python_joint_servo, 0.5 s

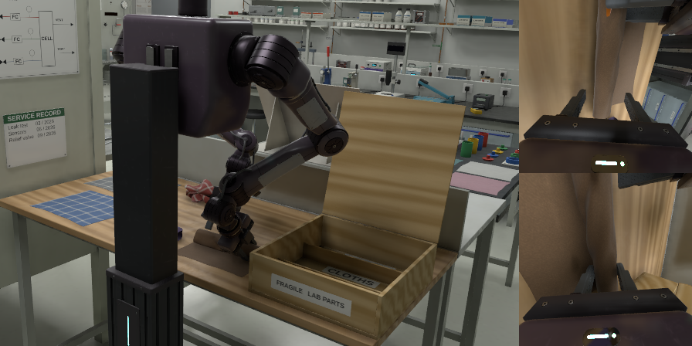R joints 52 9 -140 104 -36 -91 85, 231 -67 882, 67 0 -75, 75 0 67, 41. L joints 58 21 -104 85 -75 -1 64, 254 73 903, -50 0 -87, -87 0 50, 72. Torso joints 940. Base. Camera -982 -932 1544, 79 55 -28, 58 -81 4
right.servo_j([0.910, 0.154, -2.451, 1.816, -0.620, -1.581, 1.485])
right.gripper.move(0.041)
left.servo_j([1.004, 0.361, -1.812, 1.475, -1.309, -0.020, 1.116])
left.gripper.move(0.072)
torso.move(0.940)
base.move(0.000, 0.000, 0.000)

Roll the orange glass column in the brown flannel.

right.gripper.move(0.039)
left.servo_j([1.014, 0.342, -1.891, 1.458, -1.235, 0.003, 1.121])
left.gripper.move(0.066)
